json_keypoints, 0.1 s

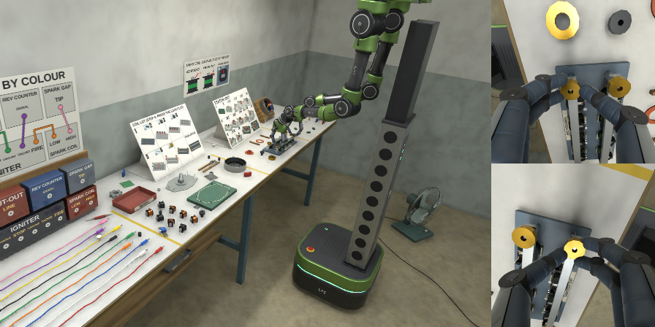R 479 -104 63, 0 0 -100, -93 -37 1, 11, tips 0 -15 144, 12 19 146, -12 8 144. L 475 123 63, -1 0 -100, 99 -13 0, 14, tips 0 15 144, 12 -15 146, -12 -17 146. Base. Camera -369 1946 914, 45 -78 -45, -84 -53 9
{"right": {"points": [480.0, -104.1, 182.6, 493.9, -98.5, 62.5, 464.9, -110.2, 62.7], "thumb": [0.0, -15.1, 144.3], "index": [11.5, 18.7, 146.3], "middle": [-11.5, 7.8, 143.9]}, "left": {"points": [475.4, 123.1, 182.6, 491.8, 120.3, 62.6, 457.8, 124.7, 62.7], "thumb": [0.0, 15.5, 144.0], "index": [11.5, -15.0, 146.1], "middle": [-11.5, -16.7, 145.9]}, "base": [0.0, 0.0, 0.000]}

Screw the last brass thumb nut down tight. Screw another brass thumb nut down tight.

{"right": {"points": [480.2, -106.4, 183.1, 489.2, -103.2, 63.1, 470.6, -110.6, 63.1], "thumb": [0.0, -3.6, 139.2], "index": [11.5, 7.7, 142.3], "middle": [-11.5, 3.4, 141.9]}, "left": {"points": [475.7, 122.9, 183.5, 485.8, 121.3, 63.5, 465.5, 124.1, 63.5], "thumb": [0.0, 4.5, 139.0], "index": [11.5, -5.5, 142.6], "middle": [-11.5, -7.2, 142.4]}, "base": [0.1, 0.0, 0.000]}
